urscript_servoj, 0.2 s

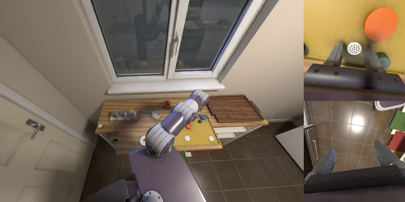R joints 60 22 29 102 0 27 -60, 239 -499 1082, 0 0 -100, 0 100 0, 94. L joints 20 81 5 69 0 26 51, 501 350 866, 0 0 -100, -95 31 0, 52. Torso joints 891. Base. Head 67 52. Camera -27 69 1760, 25 57 -78, 92 -40 0
servoj([1.0516, 0.3857, 0.5102, 1.7831, 0.0000, 0.4635, -1.0518]) # right
rq_move(0) # right
servoj([0.3533, 1.4060, 0.0841, 1.1958, 0.0062, 0.4545, 0.8952]) # left
rq_move(115) # left
set_torso([0.891])
set_base([0.000, 0.000, 0.0000])
set_head([1.1615, 0.9013])

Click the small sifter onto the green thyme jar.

servoj([1.0510, 0.3859, 0.5100, 1.7828, -0.0004, 0.4639, -1.0507]) # right
servoj([0.3518, 1.4059, 0.0841, 1.1959, 0.0048, 0.4564, 0.8979]) # left
rq_move(196) # left
set_base([0.000, 0.000, -0.0004])
set_head([1.1594, 0.9009])
